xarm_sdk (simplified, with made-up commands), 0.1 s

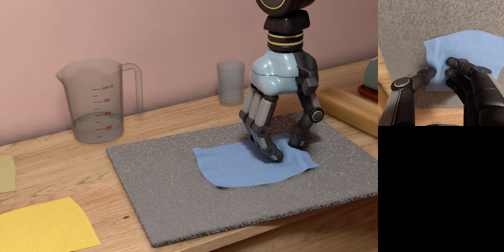R 722 -183 877, 1 1 -100, 83 55 1, 23, tips 0 -25 176, 30 22 178, 0 21 178, -30 24 178. Camera 552 811 1368, 30 -86 -41, -95 -31 -5
arm.set_servo_cartesian([722.3, -183.4, 876.5, 179.3, -0.2, 123.7])
arm.set_gripper_position(129)
arm.move_thumb(0.0, -25.1, 175.6)
arm.move_index(30.3, 22.0, 178.1)
arm.move_middle(0.0, 21.3, 178.2)
arm.move_ring(-30.3, 24.4, 178.0)

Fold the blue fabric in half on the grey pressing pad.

arm.set_servo_cartesian([718.6, -185.7, 874.4, 179.6, -0.3, 123.6])
arm.set_gripper_position(84)
arm.move_thumb(0.0, -21.1, 175.6)
arm.move_index(30.3, 17.0, 178.1)
arm.move_middle(0.0, 16.3, 178.2)
arm.move_ring(-30.3, 19.4, 178.0)
